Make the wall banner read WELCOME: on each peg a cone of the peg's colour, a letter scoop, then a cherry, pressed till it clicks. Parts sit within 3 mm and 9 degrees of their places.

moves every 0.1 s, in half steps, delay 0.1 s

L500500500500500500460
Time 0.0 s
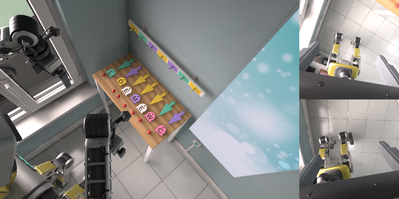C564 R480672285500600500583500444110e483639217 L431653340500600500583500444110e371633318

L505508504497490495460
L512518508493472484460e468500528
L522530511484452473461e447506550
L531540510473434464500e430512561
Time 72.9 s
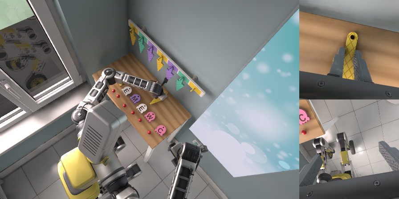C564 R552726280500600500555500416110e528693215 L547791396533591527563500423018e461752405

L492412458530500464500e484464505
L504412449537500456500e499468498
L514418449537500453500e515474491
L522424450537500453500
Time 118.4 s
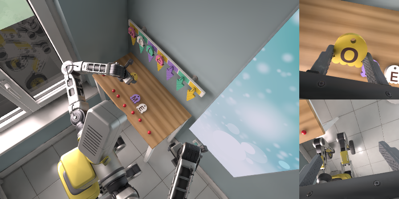C564 R552726280500600500555500416110e528693215 L497764410541584536561504421057e408741407

L577438468534498453500
L578438467534498453500
L579436469533498454500
L579432469533498454500e574470501
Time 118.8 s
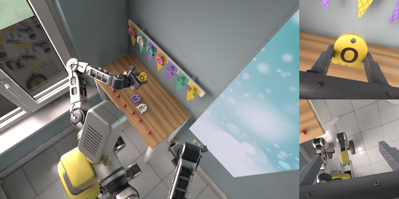C564 R552726280500600500555500416110e528693215 L514750403564554555563503423057e418736408

L582428469532500457500
L582424472531500458500
L578428483527500464500
L568434493522500470500
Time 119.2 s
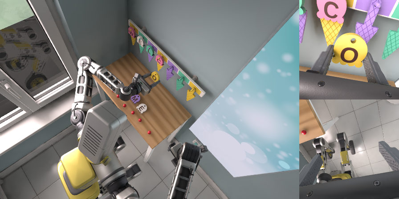C564 R552726280500600500555500416110e528693215 L532735397575518564565501424057e435730408

L551456504512500483500e538488491
L531476511505500494500
L515490509
hold
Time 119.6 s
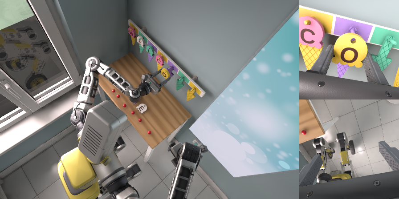C564 R552726280500600500555500416110e528693215 L543725397576500565565500424057e445728406

hold
L498500501
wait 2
L501498502
L504498505
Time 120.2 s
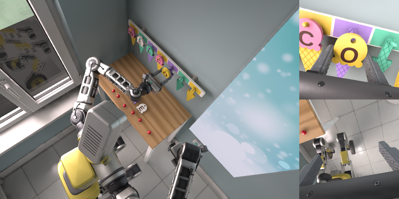C564 R552726280500600500555500416110e528693215 L544725397576500565565500424057e445728406

L508498507
L508500507
L509500505
L509500508
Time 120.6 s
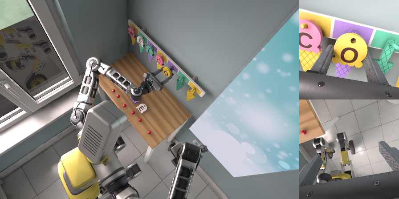C564 R552726280500600500555500416110e528693215 L545725399576500565565500424057e445728406

L509500508
L509500508
L509500505
L508500507
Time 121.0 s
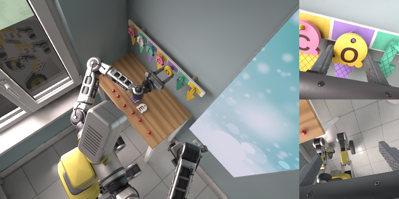C564 R552726280500600500555500416110e528693215 L547724400576500565565500424057e446728406

L509500508
L509500508
L508500507
hold
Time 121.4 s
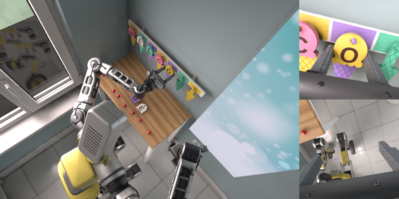C564 R552726280500600500555500416110e528693215 L549725402576500565565500424057e447729406

hold
hold
L500500500500500500510
hold
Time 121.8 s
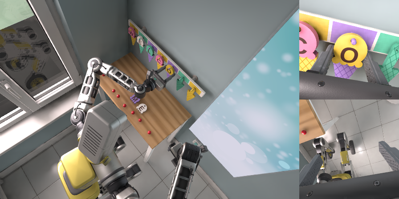C564 R552726280500600500555500416110e528693215 L549725402576500565565500424057e447729406

hold
hold
L492502493
L472504476498500504500e487490500
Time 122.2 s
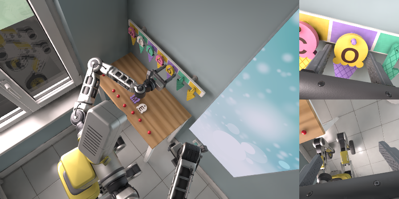C564 R552726280500600500555500416110e528693215 L549725402576500565565500424067e447729406

L451514462491500512500e479484499
L432534454478500527500e470484501
L424554458467500539500e466486501
L423566466462500545500e466492501
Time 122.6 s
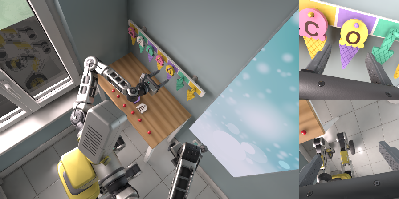C564 R552726280500600500555500416110e528693215 L538730394575517563564500423067e443727406

L429574477461500548500e467498503
L433578486461500548500e470504503
L437578491461500548500
L441578493460500549500
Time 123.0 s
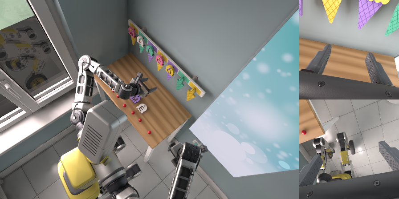C564 R552726280500600500555500416110e528693215 L523745390562558553564501423067e435726407

L444578493460500549500
L445578495461500548500
L445580495460500546500
L446584496460500546500
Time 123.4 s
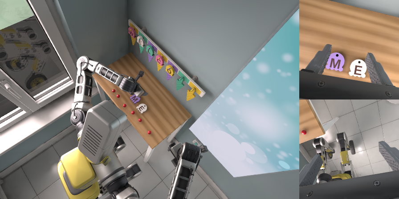C564 R552726280500600500555500416110e528693215 L510762388536588531564501423067e431730408

L452586497463500544500e496526505
L465584497467500539500e504524505
L475572497475500530500e508520504
L486554498485502519500e512518503
